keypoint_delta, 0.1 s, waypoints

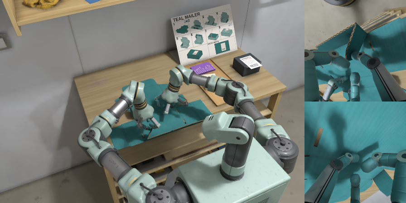R 6 1046 1035, -33 94 -13, -86 -35 -38, 10, tips 0 1 145, 17 10 108, -16 9 108. L -66 994 884, 19 98 -1, -91 17 -38, 10, tips 0 -1 146, 17 -10 109, -16 -10 108. Base. Camera 1061, -4 68 73, 100 5 0

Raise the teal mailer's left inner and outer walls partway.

R501511499517505507490496495t500476510i499500501m501500501 L464467484495501500503500503t500500499i500500500m500500500 B500500500
